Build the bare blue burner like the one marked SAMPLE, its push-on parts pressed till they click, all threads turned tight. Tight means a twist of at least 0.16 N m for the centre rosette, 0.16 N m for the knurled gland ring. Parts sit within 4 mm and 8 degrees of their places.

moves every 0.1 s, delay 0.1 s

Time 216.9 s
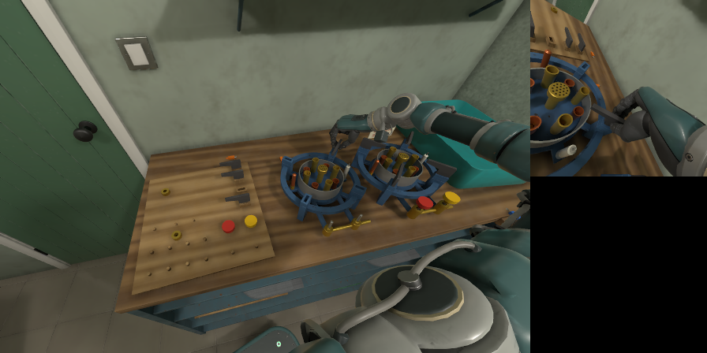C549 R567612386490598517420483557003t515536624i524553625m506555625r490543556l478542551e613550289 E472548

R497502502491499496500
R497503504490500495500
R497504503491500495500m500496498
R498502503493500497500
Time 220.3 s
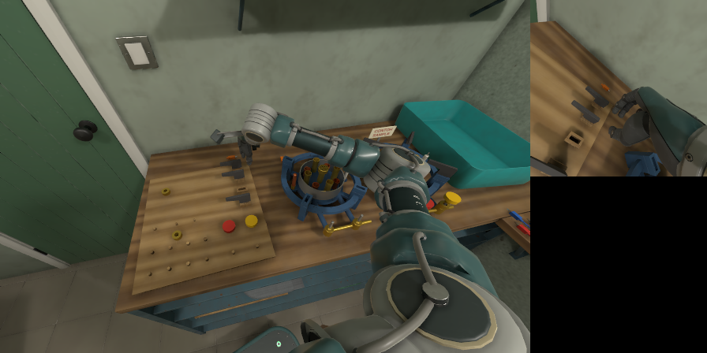C549 R486617372501600500470500595024t515527624i524566625m507567625r490540566l479539560e574581322 E472548

R484521495500504500500
R495512497
R499504498
hold
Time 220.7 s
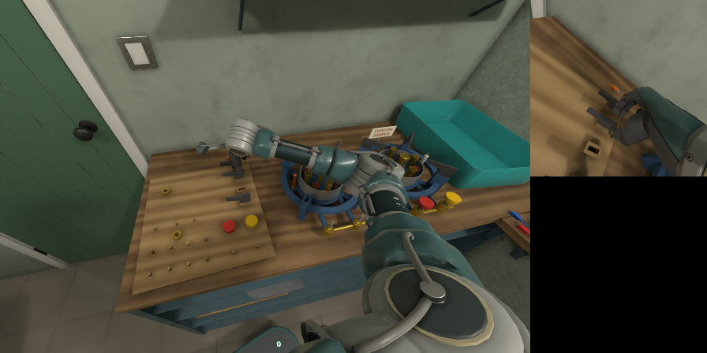C549 R480624371501600500475500597024t515527624i524566625m507567625r490540566l479539560e566587324 E472548

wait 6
R500500499
hold
hold
R500499499
hold
hold
hold
hold
hold
R499510498t500505500i500495500m500495500
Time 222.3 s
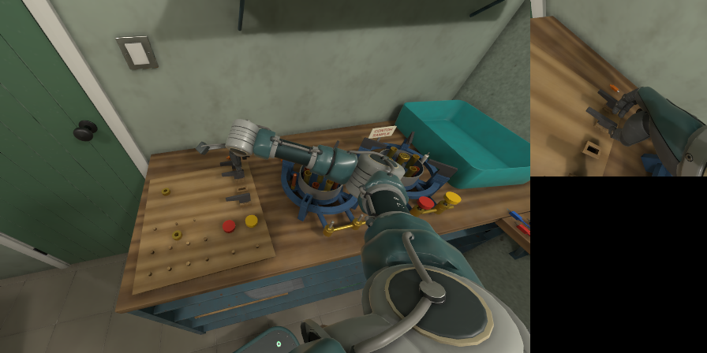C549 R480624371501600500475500597024t515527624i524566625m507567625r490540566l479539560e566587324 E472548

R499520498
R499522498t500505500i500494500m500495500
R500518499t500505500i500494500m500495500e502503498
R500510499t500505500i500494500m500495500
